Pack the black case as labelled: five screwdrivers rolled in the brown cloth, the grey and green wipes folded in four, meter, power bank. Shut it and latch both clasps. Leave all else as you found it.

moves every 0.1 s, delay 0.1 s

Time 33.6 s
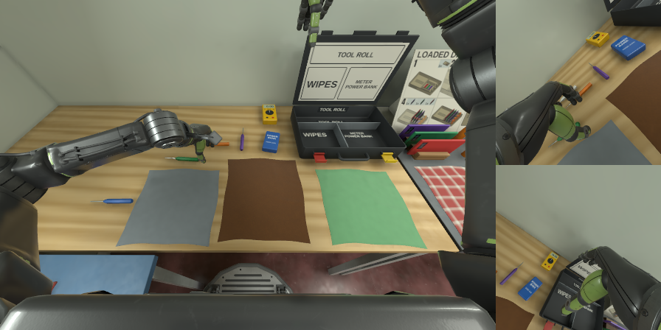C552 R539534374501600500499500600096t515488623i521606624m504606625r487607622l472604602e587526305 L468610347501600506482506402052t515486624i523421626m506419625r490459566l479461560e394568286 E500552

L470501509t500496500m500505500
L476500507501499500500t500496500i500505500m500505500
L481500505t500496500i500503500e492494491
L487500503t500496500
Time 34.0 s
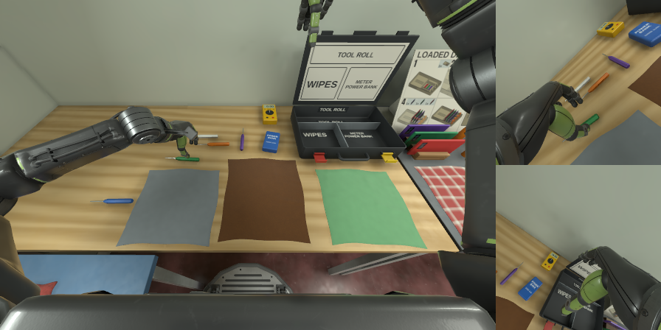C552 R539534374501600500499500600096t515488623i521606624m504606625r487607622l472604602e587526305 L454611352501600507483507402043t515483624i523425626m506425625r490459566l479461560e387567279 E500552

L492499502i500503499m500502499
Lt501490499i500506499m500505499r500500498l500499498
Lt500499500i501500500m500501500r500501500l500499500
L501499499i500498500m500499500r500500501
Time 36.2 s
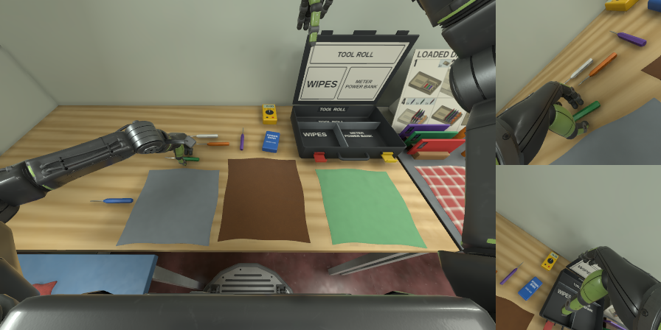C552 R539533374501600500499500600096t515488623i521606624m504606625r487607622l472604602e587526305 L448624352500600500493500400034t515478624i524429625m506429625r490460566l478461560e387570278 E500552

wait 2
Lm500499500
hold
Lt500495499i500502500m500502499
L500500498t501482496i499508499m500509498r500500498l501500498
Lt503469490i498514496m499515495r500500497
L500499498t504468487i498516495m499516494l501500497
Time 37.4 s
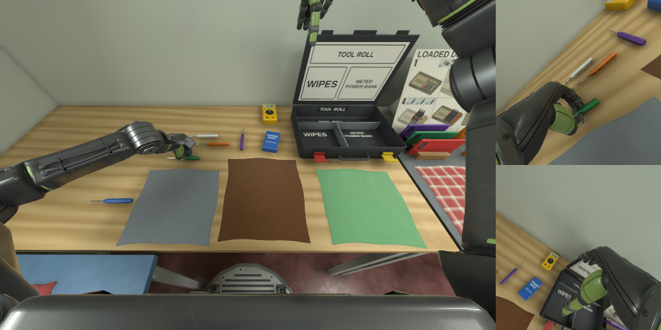C552 R539533374501600500499500600096t515488623i521606624m504606625r487607622l472604602e587526305 L448624351500600500493500400007t517460621i523438624m506439623r490460561l479460556e387570277 E500552

Lt499498500i500502500m500502500r500499498l500499498
Lt499503501i500499500m500499500l500499499
Lt499503501i500498501m500498501r500499501l500500501
Lt499500500i500502500m500501500r500500502
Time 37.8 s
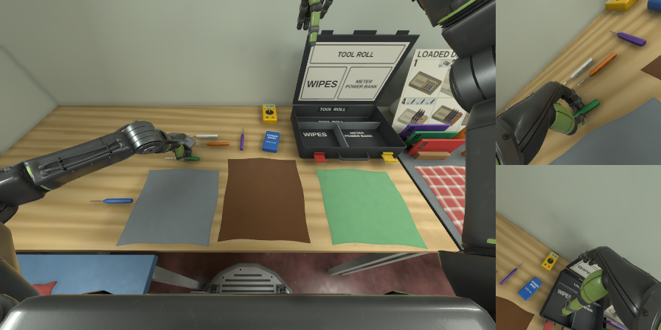C552 R539534374501600500499500600096t515488623i521606624m504606625r487607622l472604602e587526305 L448624351500600500493500400010t516463622i523438624m506438624r490459559l479460554e387570277 E500552

Lt499498500i500502500l500501502
Lr500500502
Lt500497500
Lm500501500l501500501
hold
L501497499i500502500m500502500
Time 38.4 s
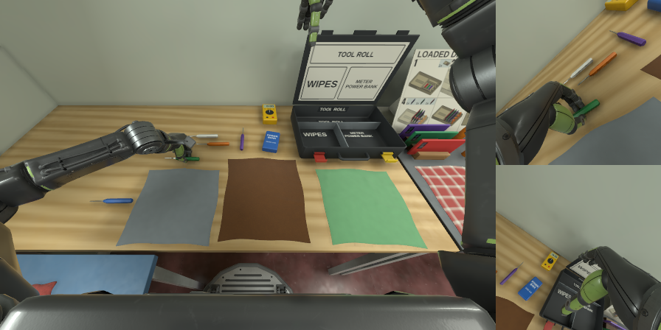C552 R539534374501600500499500600096t515488623i521606624m504606625r487607622l472604602e587526305 L448624351500600500493500400011t515464623i523438625m506438624r490459562l479461556e387570277 E500552

L501492499t500497499
L501488499
L500486499i500503499m500503499
L500488499t500498499
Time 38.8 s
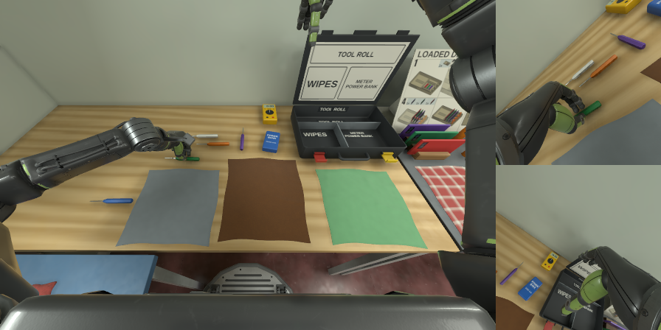C552 R539534374501600500499500600096t515488623i521606624m504606625r487607622l472604602e587526304 L448621351500600500493500400006t515461622i523440625m506440624r490459562l479461557e387569277 E500552

L501493500t500503502i501501501m500501501r500501504l500500503
Lt500502502i501502501m500502502
Li500502501
Lt500498501i500505500m500504500
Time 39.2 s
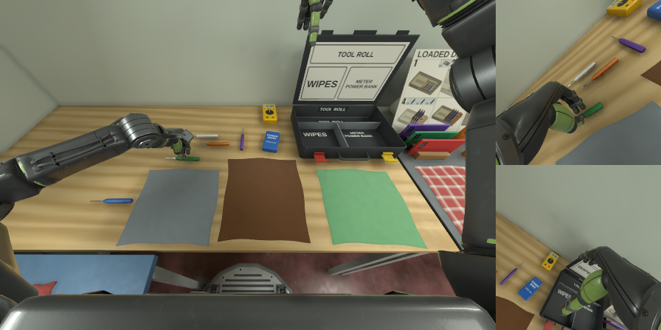C552 R539534374501600500499500600096t515488623i521606624m504606625r487607622l472604602e587526305 L448618351500600500493500400006t515463624i524442625m506443625r491460566l479461559e387568278 E500552

Lt500496500i500505500m500505500
Lm500505500
Lt499503501i500495502m500506497
Lt499521504i501476504m499512485
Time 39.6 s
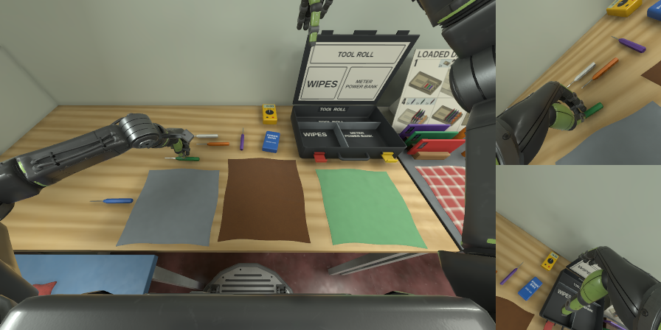C552 R539534374501600500499500600096t515488623i521606624m504606625r487607622l472604602e587526305 L448618351500600500493500400000t515460624i524447626m506448626r490460566l479461559e387568278 E500552

Lt500536502i497463502m499513465
Lt501542499i492458497m500506458
Lt501532496i492471495m501497466
Lt500521496i494483495
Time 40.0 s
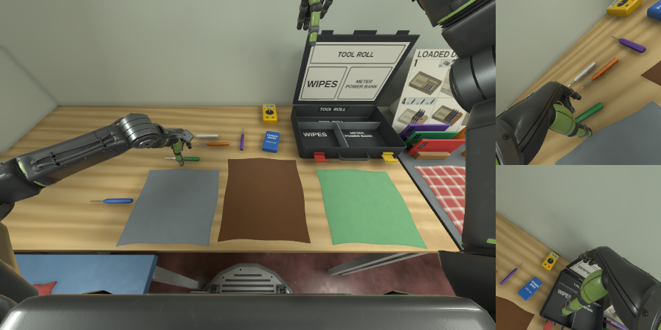C552 R539534374501600500499500600096t515488623i521606624m504606625r487607622l472604602e587526305 L448618351500600500493500400050t515498626i520405627m505461585r490460566l479461559e387568278 E500552

hold
hold
Lt500493501i499506501
Lt500489501i499512500
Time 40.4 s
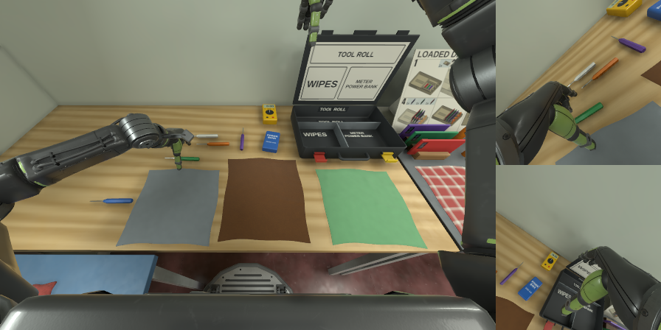C552 R539534374501600500499500600096t515488623i521606624m504606625r487607622l472604602e587526305 L448618351500600500493500400070t515512623i516398625m506457575r490460566l479461559e387568278 E500552

Lt500485500i499510500
Lt500488495i500506498
Lt500488489i500508489
Lt501488484i501512482
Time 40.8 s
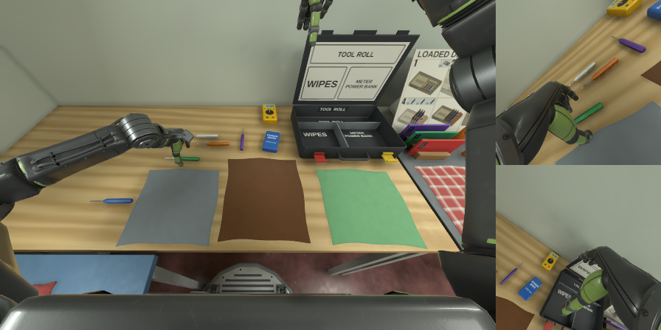C552 R539534374501600500499500600096t515488623i521606624m504606625r487607622l472604602e587526305 L448618351500600500493500400046t515494622i515411625m506457575r490460566l479461559e387568278 E500552

Lt501490487i501510484
Lt501487492i501509491
Lt500490497i501510498
Lt501494499i501505500
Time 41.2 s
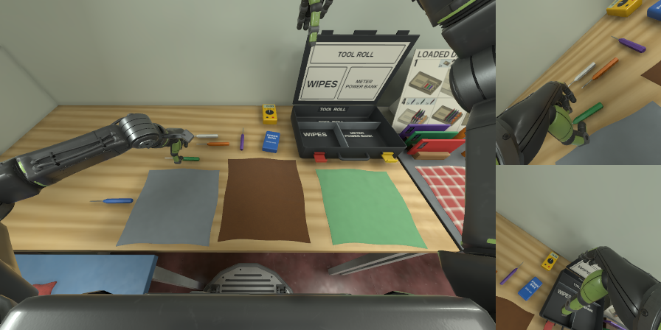C552 R539534374501600500499500600096t515488623i521606624m504606625r487607622l472604602e587526305 L448618351500600500493500400024t516480607i516425608m506457575r490460566l479461559e387568278 E500552

Lt500499499i500505500
Li500503500
hold
Lt500497500
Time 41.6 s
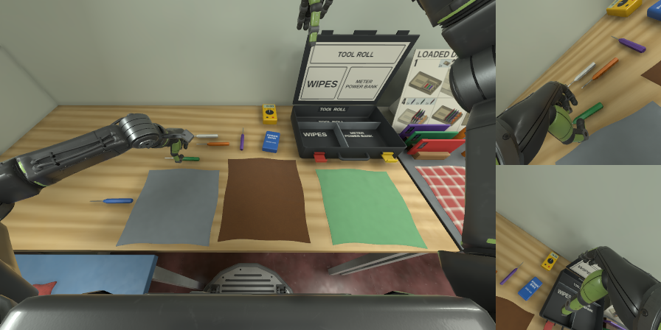C552 R539534374501600500499500600096t515488623i521606624m504606625r487607622l472604602e587526305 L448618351500600500493500400017t517477606i517432608m506457575r490460566l479461559e387568278 E500552

Lt500497500i500504499m500500499r500500499
Lt501497500i500501500r499500500
Li501503499r500500499
Li500498500r499500500
hold
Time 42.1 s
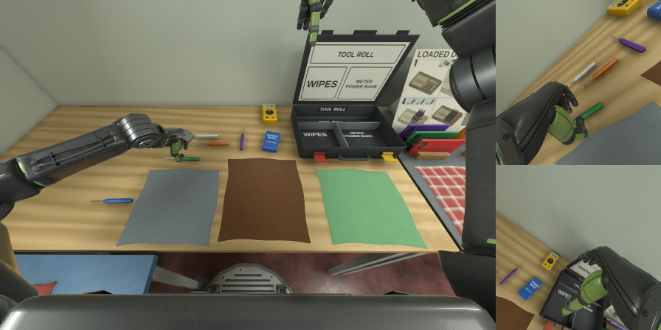C552 R539534374501600500499500600096t515488623i521606624m504606625r487607622l472604602e587526305 L448618351500600500493500400013t517473606i518434607m506457574r490460566l479461559e387568278 E500552

Lm500500501
hold
Lr501500500
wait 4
L498508499501499500500
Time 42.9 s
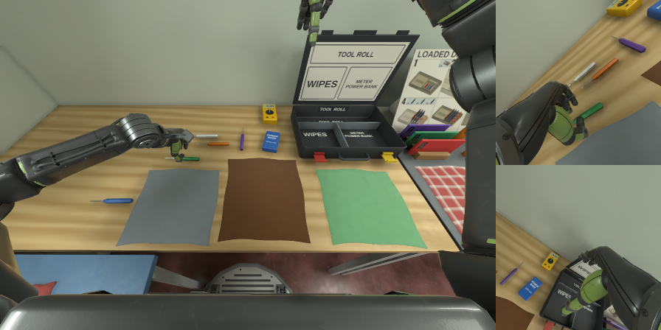C552 R539534374501600500499500600096t515488623i521606624m504606625r487607622l472604602e587526305 L448618351500600500493500400014t517473606i517432607m506457575r490460566l479461560e387568278 E500552

L496517500502497500500
L497518500
L499515500
L500511499
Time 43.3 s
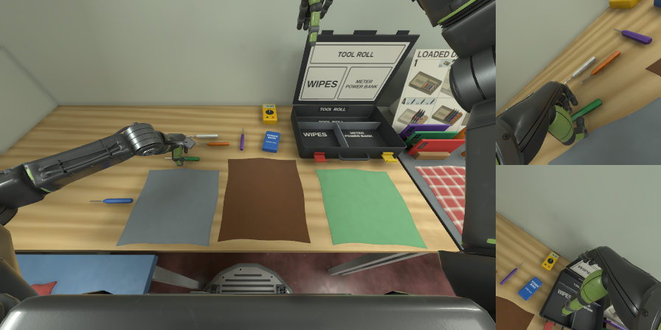C552 R539534374501600500499500600096t515488623i521606624m504606625r487607622l472604602e587526305 L446625352500600502496502400014t517473606i517432607m506457575r490460566l479461560e387570277 E500552

L501508499
L501503499
hold
L500499499
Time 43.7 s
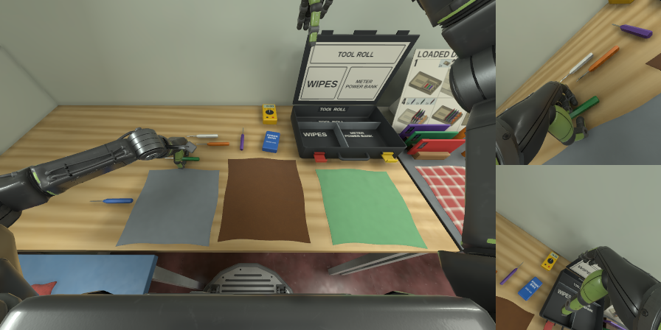C552 R539534374501600500499500600096t515488623i521606624m504606625r487607622l472604602e587526305 L446628351500600502496502400014t517473606i517432607m506457575r490460566l479461560e387572276 E500552

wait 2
L501501499
L501502499
L501502499
Lt500501501
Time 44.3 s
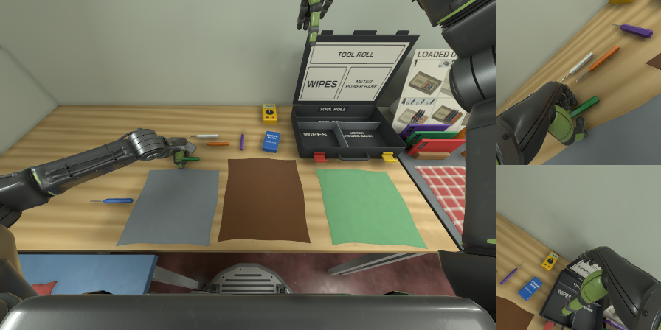C552 R539533374501600500499500600096t515488623i521606624m504606625r487607622l472604602e587526305 L446629352500600502496502400014t517473606i517432607m506457575r490460566l479461560e387572276 E500552

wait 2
Lt500496501i500504501
L500501499
Li500504500
L500501498t501497500i501505500
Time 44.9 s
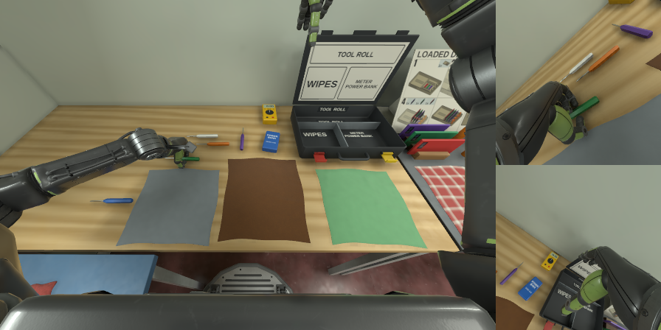C552 R539534374501600500499500600096t515488623i521606624m504606625r487607622l472604602e587526305 L446628352500600502496502400010t517471606i518435608m506457575r490460566l479461560e387572277 E500552

Li501505500
Lt500502500
Lt500504500i500505500
hold
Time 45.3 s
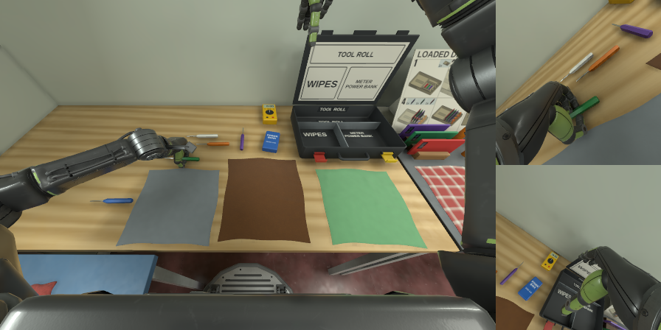C552 R539534374501600500499500600096t515488623i521606624m504606625r487607622l472604602e587526305 L446629352500600502496502400006t517470606i519440607m506457575r490460566l479461560e387572276 E500552

Li500504500
Li501504501
Li501504500
Li500502500
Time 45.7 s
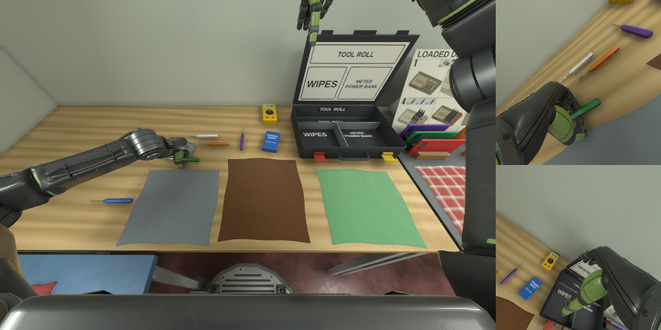C552 R539534374501600500499500600096t515488623i521606624m504606625r487607622l472604602e587526305 L446628352500600502496502400007t517473606i519444608m506457575r490460566l479461560e387572276 E500552

Lt500497499i500501499m500500499
Lt500495499i500502498m500500497r500500497l500500497
hold
Li500503499m500500497
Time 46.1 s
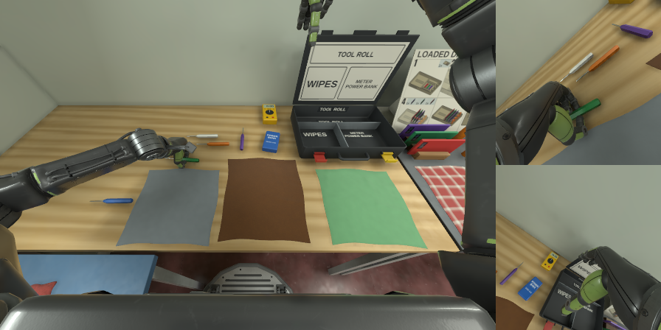C552 R539534374501600500499500600096t515488623i521606624m504606625r487607622l472604602e587526305 L446629352500600502496502400005t517470606i519444607m506457573r491460564l479460558e387572276 E500552

L500500499m500500497r500500497l501499498
L500497499m500500497l501499498e500495502
L500493499m500500497r500500497l500499498
L501490500
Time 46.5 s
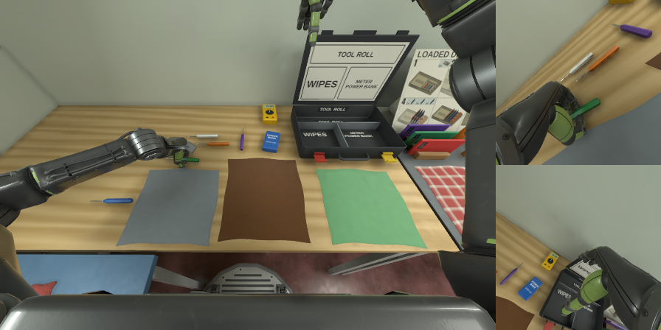C552 R539534374501600500499500600096t515488623i521606624m504606625r487607622l472604602e587526305 L446628351500600502496502400004t517469606i518444608m506457569r491460561l479460555e387572276 E500552

L501489499i501505498m500500497r499499498l500500498
L501489499
L500489499
L501489499i501504498m500499498r500499499l500499499
